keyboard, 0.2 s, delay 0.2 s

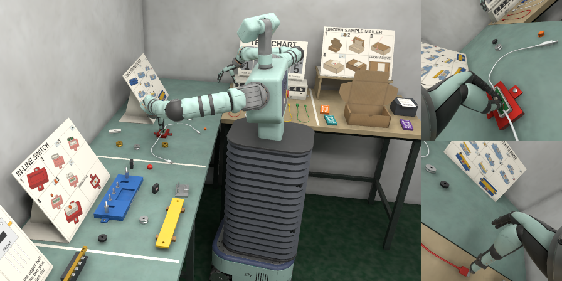R 120 836 2340, 0 100 0, -97 0 26, 81, tips 13 -10 103, 18 89 104, 3 90 105. L -221 940 1894, 13 99 -1, -11 0 -99, 2, tips 13 -28 105, 14 -49 106, 5 -37 53. Base. Camera 970, 1 47 88, 100 -3 0

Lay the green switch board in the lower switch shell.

L> r1 thumb -1 7 2 index -1 -7 2
